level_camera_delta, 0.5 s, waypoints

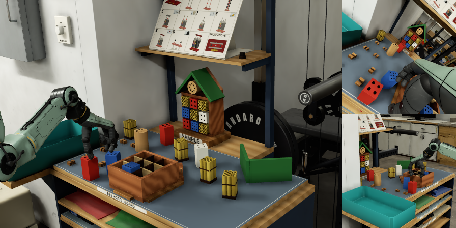R -289 634 1527, 1 100 0, 70 -1 71, 61, tips 19 16 149, 31 96 150, 8 96 150, -14 48 79. Base. Camera 1473, -2 32 95, 100 6 0

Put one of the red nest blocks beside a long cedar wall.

R450513535501499501501t500500500i500500500m500500500r500500500 B500500500
